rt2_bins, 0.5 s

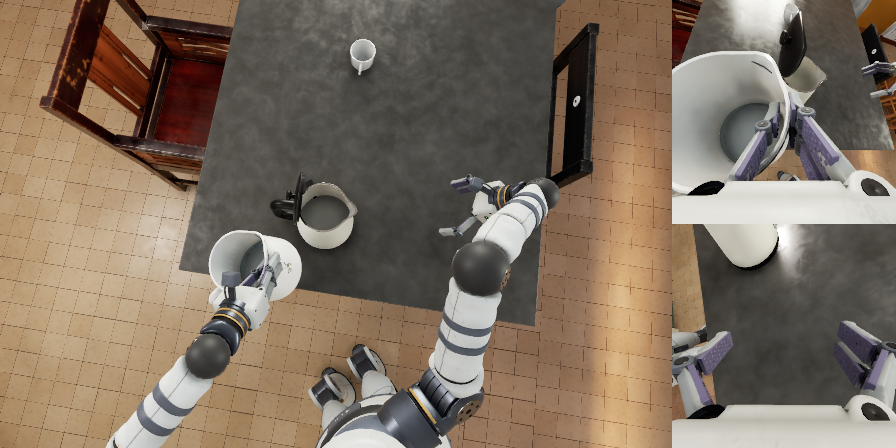R 318 -495 905, 38 44 -82, 51 -83 -21, 120. L 440 -74 1062, 37 -65 -67, -67 -68 29, 9. Camera 310 -145 1878, 14 -10 -98, -59 -81 0

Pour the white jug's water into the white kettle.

0 128 128 128 128 128 128 0 73 71 171 95 156 126 255
